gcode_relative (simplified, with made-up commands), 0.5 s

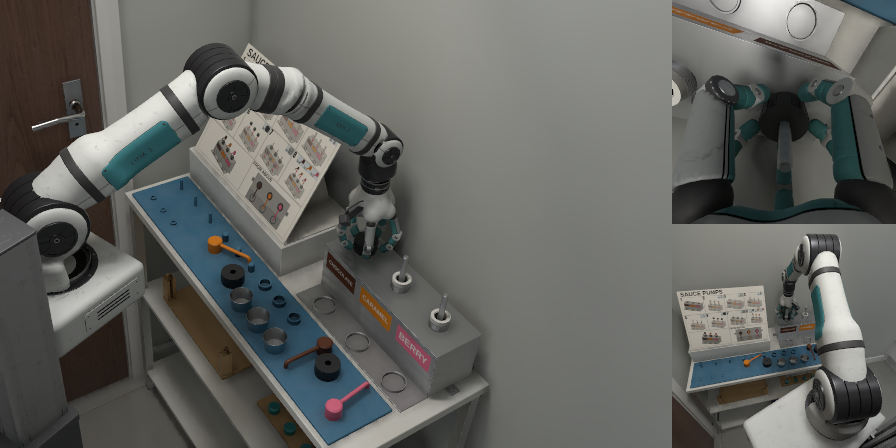R 648 -275 155, 0 0 -100, 84 55 0, 59, tips 0 -37 147, 35 -12 147, 22 30 147, -22 30 147, -36 -11 146. Base. Camera -564 -906 1330, 66 39 -64, 57 -82 9

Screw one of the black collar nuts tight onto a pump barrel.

G91 G1 X-0.2 Y-0.2 Z0.7 A0.3 B0.1 C55.0 S58.9
